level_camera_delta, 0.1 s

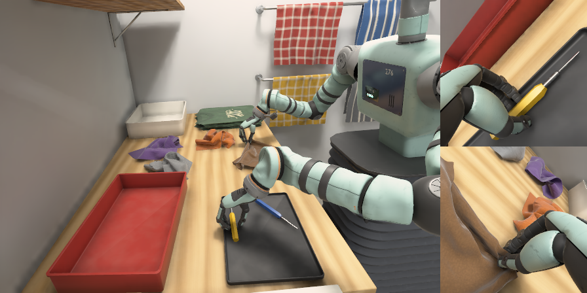R 96 453 1000, 0 100 -6, -100 0 -2, 0, tips 14 32 106, 18 44 106, 6 44 106. L 13 461 510, 0 100 -1, 100 1 5, 19, tips 12 -24 104, 18 -55 105, 3 -55 105. Base. Camera 1258, -2 43 90, 100 5 0

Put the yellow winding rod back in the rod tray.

R500500500t504536481i497477488m498488493 L500497500500500499501t500499500i500500500m500498501 B500500500
